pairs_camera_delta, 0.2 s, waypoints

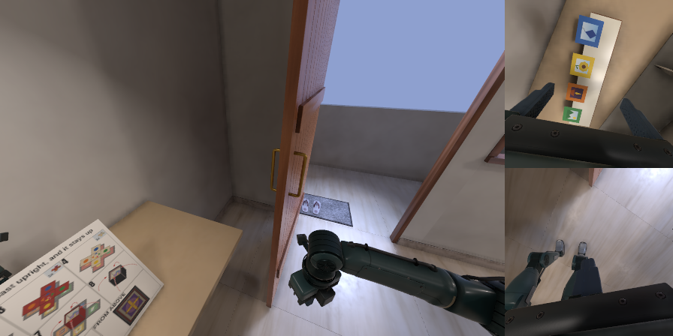R 147 345 442, 1 87 50, 92 -20 33, 0. L -656 340 441, 1 86 50, 100 2 -5, 110. Base. Camera 1432, 0 -87 -50

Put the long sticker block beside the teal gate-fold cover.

R: position x=+0 y=+0 z=+0 | L: position x=+3 y=+40 z=+22 rotation rx=-0.1 ry=+0.0 rz=+0.1
